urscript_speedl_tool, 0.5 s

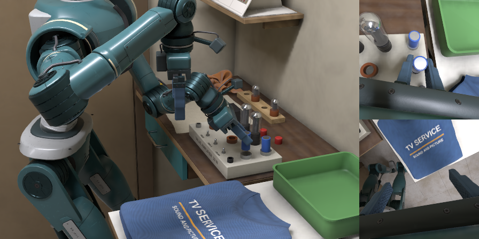R -6 448 1086, 0 100 1, 5 1 -100, 110. L 178 661 1350, 67 74 4, 5 1 -100, 23. Base. Camera 1567, 0 41 91, 100 1 0

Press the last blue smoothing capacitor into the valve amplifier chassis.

speedl(in_tool([0.000, 0.000, 0.000, 0.00, 0.00, 0.00]), a=5) # right
rq_move(0) # right
speedl(in_tool([-0.011, -0.001, 0.012, 0.00, 0.00, 0.00]), a=5) # left
rq_move(255) # left
set_base([0.000, 0.000, 0.000])
